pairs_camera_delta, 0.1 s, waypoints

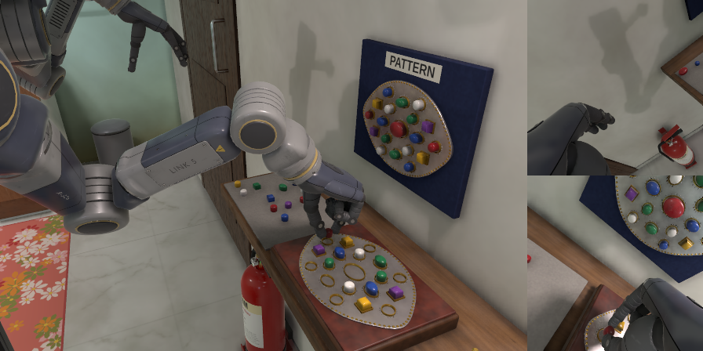R 102 83 622, 4 88 47, 93 -20 30, 2, tips 15 35 125, 16 59 126, 7 45 65, -10 41 58, -22 41 52. L -243 -257 911, 3 88 47, -93 20 -31, 96, tips 15 12 123, 21 -106 124, 4 -106 125, -13 -107 122, -28 -104 102. Base. Camera 424, -4 -88 -47

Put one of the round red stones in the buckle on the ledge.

R: position x=+0 y=+1 z=+1 rotation rx=-0.2 ry=+0.9 rz=+0.3 grip=-2 thumb thumb_x=+1 thumb_y=+8 thumb_z=-2 index index_x=+1 index_y=-8 index_z=-2 middle middle_x=+0 middle_y=+0 middle_z=+0 ring ring_x=+0 ring_y=+0 ring_z=+0 little little_x=+0 little_y=+0 little_z=+0 | L: position x=+0 y=+0 z=+0 rotation rx=+0.0 ry=+0.0 rz=-0.1 | base forward=+0 left=+0 turn_left=+0.0
